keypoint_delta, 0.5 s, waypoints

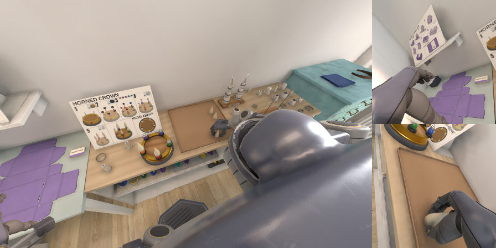R 201 670 442, 0 100 0, -90 0 43, 20, tips 15 29 124, 24 65 125, 6 63 125, -10 40 64, -21 39 57. L -485 433 22, -46 83 33, 67 56 -49, 96, tips 15 12 123, 21 -106 124, 4 -106 125, -13 -107 122, -28 -104 102. Base. Head -37 52. Camera 696, 0 78 62, 100 0 0

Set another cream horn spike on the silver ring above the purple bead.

R485424497486500509513500493t501515496i499491498m500492498r500500496l500500496 L500500500 B500500500
